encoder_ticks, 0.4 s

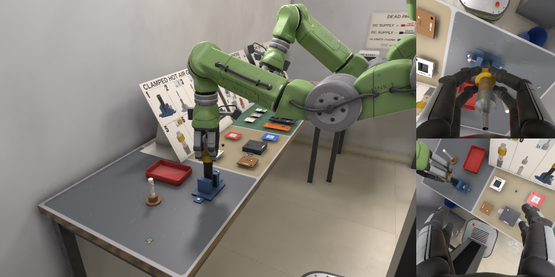R joints 5 -39 66 100 149 138 -155, 431 -137 231, 32 33 -89, 35 -92 -21, 126, tips 18 -74 147, 18 74 147, -18 74 147, -18 -74 147. L joints -13 -5 57 54 129 135 62, 514 99 121, 0 0 -100, -18 98 0, 10, tips 19 12 145, 18 -14 146, -18 -13 145, -18 13 145. Torso joints 776. Base. Camera 262 742 492, 33 -85 -42, -94 -35 -3
2099,1608,2801,3185,3747,3613,290,126,18,-74,147,18,74,147,-18,74,147,-18,-74,147,1901,1993,2699,2666,3519,3589,2758,10,19,12,145,18,-14,146,-18,-13,145,-18,13,145,776,0,0,2048

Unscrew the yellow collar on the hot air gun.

2100,1609,2802,3183,3747,3613,290,126,18,-74,147,18,74,147,-18,74,147,-18,-74,147,1901,2033,2610,2739,3481,3640,3309,0,18,-6,135,18,14,131,-18,13,131,-18,-15,130,776,0,0,2048
